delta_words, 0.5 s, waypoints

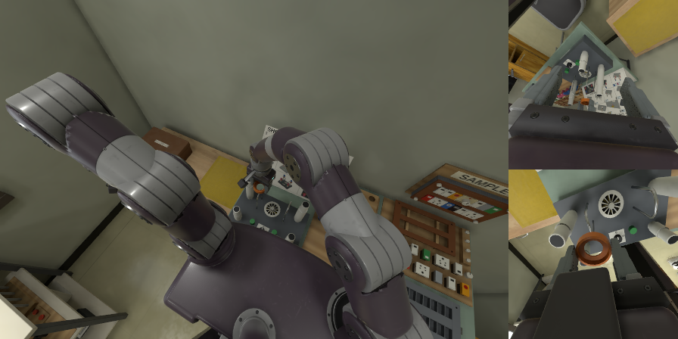R 26 712 367, 0 100 0, 82 0 -57, 55. L -294 630 308, 44 90 6, -14 1 99, 94. Base. Camera 983, 0 85 53, 100 0 0

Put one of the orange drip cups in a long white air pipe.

R left 46 down 8 away 45 ccw 2 close 10 L right 0
